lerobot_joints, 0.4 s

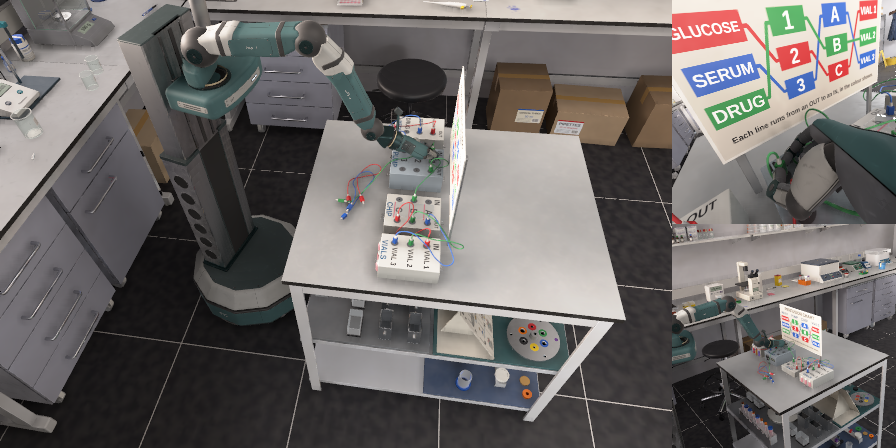R joints -15 77 78 -38 69, 755 223 84, 45 70 -56, 84 -55 -2, 1, tips 20 34 106, 19 57 109, 6 45 63. Torso joints 822. Base. Camera 1009 -1028 1173, -30 58 -76, 91 41 -5
{"j1.pos": -14.9, "j2.pos": 77.0, "j3.pos": 78.2, "j4.pos": -37.8, "j5.pos": 68.7, "grip.pos": 1, "thumb_x.pos": 20.1, "thumb_y.pos": 34.3, "thumb_z.pos": 106.3, "index_x.pos": 18.5, "index_y.pos": 56.6, "index_z.pos": 108.5, "middle_x.pos": 6.3, "middle_y.pos": 44.7, "middle_z.pos": 63.0, "t1.pos": 822.3, "forward.pos": 0.0, "left.pos": 0.0, "turn_left.pos": 0.0}

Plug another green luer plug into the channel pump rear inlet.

{"j1.pos": -15.2, "j2.pos": 78.3, "j3.pos": 77.2, "j4.pos": -37.8, "j5.pos": 68.9, "grip.pos": 0, "thumb_x.pos": 19.5, "thumb_y.pos": 52.4, "thumb_z.pos": 96.1, "index_x.pos": 22.5, "index_y.pos": 38.8, "index_z.pos": 96.2, "middle_x.pos": 6.3, "middle_y.pos": 44.8, "middle_z.pos": 63.0, "t1.pos": 821.6, "forward.pos": -0.1, "left.pos": 0.0, "turn_left.pos": 0.0}
